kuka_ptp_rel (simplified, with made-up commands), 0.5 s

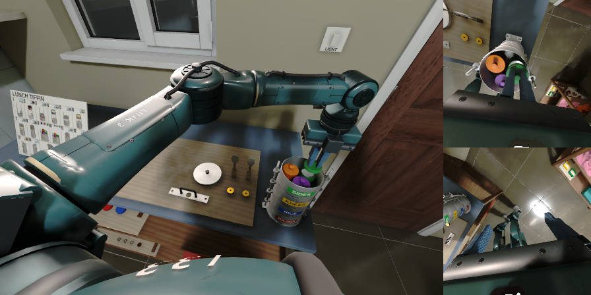R joints 165 92 -134 127 -72 116 -111, 281 -381 380, 0 1 -100, -48 -88 -1, 110. L joints 93 -5 -94 58 95 -88 74, 510 -76 251, 0 -1 -100, 19 -98 0, 11. Torso joints 480. Base. Head 23 43. Camera 106 32 613, 67 29 -68, 39 -92 0

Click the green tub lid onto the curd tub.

L: PTP_REL {A1 -2.51, A2 0.18, A3 -1.22, A4 0.60, A5 -2.14, A6 2.26, A7 0.49}
L: GRIP(0.4)
